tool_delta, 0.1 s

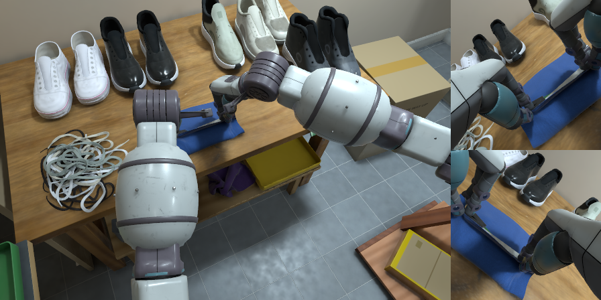R 10 680 580, 0 100 0, -58 0 81, 0, tips 19 48 155, 30 61 154, 5 63 155. L -135 673 512, 0 100 0, 27 -1 -96, 0, tips 21 -48 153, 30 -65 156, 6 -60 154. Base. Camera 1495, 1 83 56, 100 -1 0

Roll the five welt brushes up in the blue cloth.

R500501500500500500500t504517495i500494498m501498499 L500500500t501490497i500508497m499499500
